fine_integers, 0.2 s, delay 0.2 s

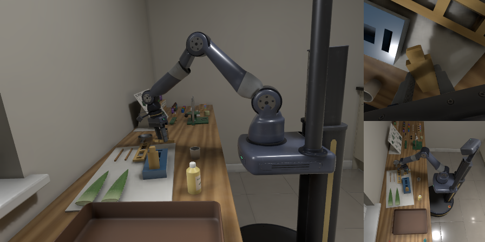R 537 -121 890, -17 2 -99, 72 -68 -14, 39. Base. Camera 311 913 1233, 11 -97 -24, -99 -10 -8
53703,-12054,89029,-27982,-12090,2289,3870,0,0,0

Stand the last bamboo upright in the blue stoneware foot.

52924,-10659,91130,-25390,-13541,-623,2756,-8,11,-1
